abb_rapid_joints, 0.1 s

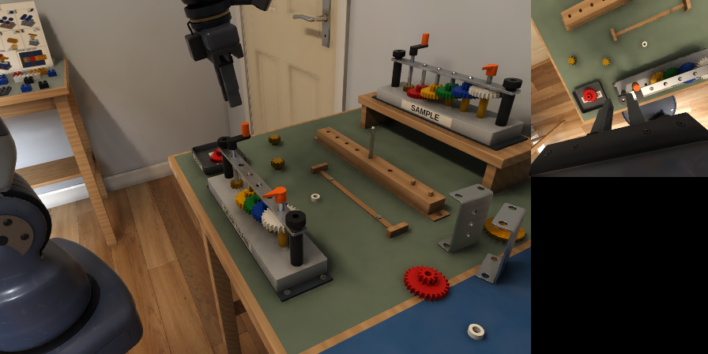R joints 6 9 91 -3 72 22, 440 -52 1004, 13 -6 -99, -47 -88 -1, 26. Torso joints 395. Base. Camera 17 -516 1215, 62 59 -52, 66 -75 -6
MoveAbsJ [6.3,8.8,91.4,-2.9,71.7,22.2], vmax, fine, tool0;
g_MoveTo 25.9;
Set_torso [395.0];
Set_base [0.0,0.0,0.0];

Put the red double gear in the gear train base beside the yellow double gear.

MoveAbsJ [13.8,8.4,87.8,-2.4,75.5,15.4], vmax, fine, tool0;
